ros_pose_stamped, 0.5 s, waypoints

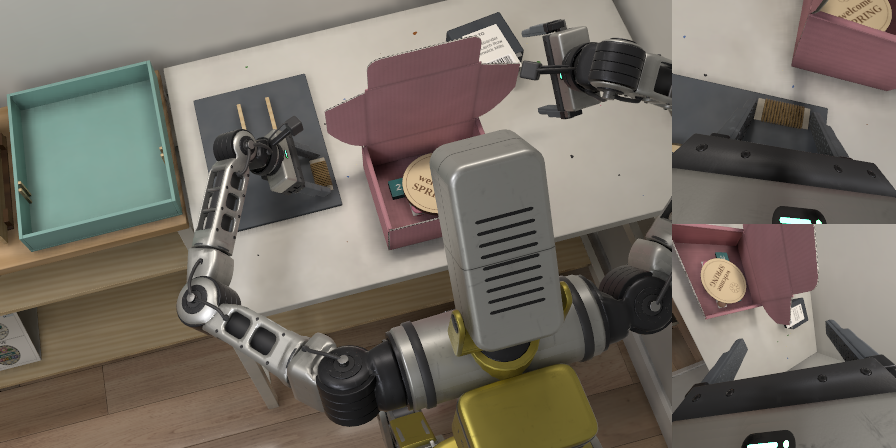R 404 -193 368, 61 14 -78, 79 0 62, 110. L 531 156 28, -2 -66 -75, -100 3 0, 75. Base. Camera -271 256 1446, 43 -7 -90, -28 -96 -6
right_pose: {position: {x: 0.4041, y: -0.1931, z: 0.3681}, orientation: {x: 0.650, y: 0.684, z: 0.276, w: 0.183}}
right_gripper: {position: 0.1100}
left_pose: {position: {x: 0.5307, y: 0.1561, z: 0.0282}, orientation: {x: 0.652, y: -0.672, z: 0.245, w: 0.252}}
left_gripper: {position: 0.0748}
base: {forward: 0.0000, left: 0.0000, turn_left: 0.000}

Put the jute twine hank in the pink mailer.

left_pose: {position: {x: 0.4866, y: 0.1436, z: 0.0902}, orientation: {x: 0.653, y: -0.670, z: 0.241, w: 0.258}}
left_gripper: {position: 0.0720}
base: {forward: -0.0001, left: 0.0000, turn_left: 0.000}
